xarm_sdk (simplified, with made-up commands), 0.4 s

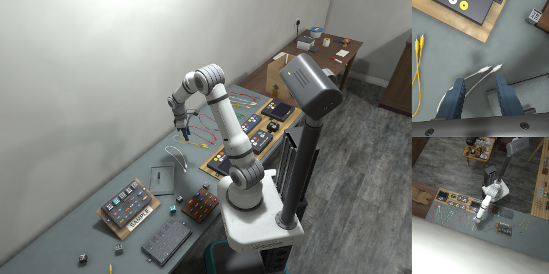R 264 -421 229, -16 13 -98, 28 96 8, 38. Base. Camera 314 731 1279, -9 -73 -68, -99 16 -4
arm.set_servo_cartesian([264.2, -420.5, 229.2, 175.4, -10.7, 164.5])
arm.set_gripper_position(295)
base.move(0.0, 0.0, 0.0)

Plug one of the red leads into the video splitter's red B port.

arm.set_servo_cartesian([199.7, -487.7, 221.1, 174.5, -18.6, 154.9])
base.move(-0.3, 0.0, 0.0)
